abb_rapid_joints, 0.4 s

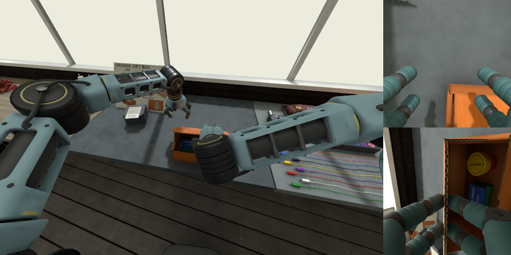R joints 114 22 -101 131 -125 93 112, 444 -23 209, 80 -1 -60, -60 1 -80, 0, tips 19 -8 130, 19 5 130, -19 4 129, -19 -9 131. L joints 106 21 -109 68 -86 70 -43, 644 124 147, 34 1 -94, 0 -100 -1, 65, tips 18 41 131, 19 -41 131, -19 -40 131, -19 41 131. Torso joints 678. Base. Head 6 43. Camera 136 9 533, 73 7 -68, 10 -99 0
T_ROB_R: MoveAbsJ [113.6,21.8,-101.4,131.3,-125.1,93.0,111.9], vmax, fine, tool0;
T_ROB_R: g_MoveTo 0.0;
T_ROB_R: Set_thumb [18.8,-8.5,129.5];
T_ROB_R: Set_index [18.6,5.2,129.9];
T_ROB_R: Set_middle [-18.6,4.5,129.4];
T_ROB_R: Set_ring [-18.6,-9.3,130.5];
T_ROB_L: MoveAbsJ [106.0,21.4,-109.0,68.5,-86.3,69.8,-43.1], vmax, fine, tool0;
T_ROB_L: g_MoveTo 65.1;
T_ROB_L: Set_thumb [18.1,40.8,131.4];
T_ROB_L: Set_index [18.6,-40.6,130.8];
T_ROB_L: Set_middle [-18.6,-40.5,130.9];
T_ROB_L: Set_ring [-18.6,41.1,131.2];
Set_torso [678.0];
Set_base [0.0,0.0,0.0];
Set_head [5.7,42.9];

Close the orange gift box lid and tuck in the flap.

T_ROB_R: MoveAbsJ [113.6,22.0,-101.5,131.3,-125.3,92.9,111.7], vmax, fine, tool0;
T_ROB_R: g_MoveTo 0.2;
T_ROB_R: Set_thumb [18.8,1.6,125.0];
T_ROB_R: Set_index [18.6,-10.8,120.9];
T_ROB_R: Set_middle [-18.6,-9.4,121.5];
T_ROB_R: Set_ring [-18.6,9.2,120.9];
T_ROB_L: MoveAbsJ [99.0,0.2,-107.4,44.3,-84.8,71.5,-45.4], vmax, fine, tool0;
T_ROB_L: g_MoveTo 65.4;
T_ROB_L: Set_thumb [18.1,41.6,131.1];
T_ROB_L: Set_index [18.6,-40.9,130.8];
T_ROB_L: Set_middle [-18.6,-41.2,130.9];
T_ROB_L: Set_ring [-18.6,41.4,131.2];
Set_base [0.2,-0.1,0.0];
